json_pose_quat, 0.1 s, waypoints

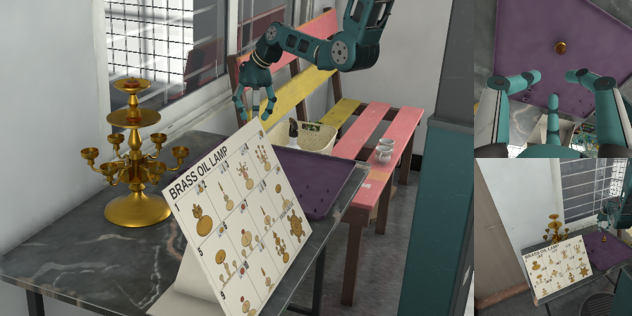R 466 -122 154, -3 2 -100, -100 -7 2, 44, tips 0 -31 152, 26 15 152, -26 15 152. Base. Camera -355 1245 718, 49 -77 -40, -84 -55 3
{"arm": {"position": [0.466, -0.122, 0.154], "rotation": [0.002, 0.730, -0.683, -0.016], "gripper": 0.044, "thumb": [0.000, -0.031, 0.152], "index": [0.026, 0.015, 0.152], "middle": [-0.026, 0.015, 0.152]}, "base": [0.000, 0.000, 0.000]}

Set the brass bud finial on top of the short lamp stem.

{"arm": {"position": [0.464, -0.152, 0.115], "rotation": [0.000, 0.668, -0.744, -0.004], "gripper": 0.043, "thumb": [0.000, -0.030, 0.152]}, "base": [-0.001, 0.000, 0.000]}
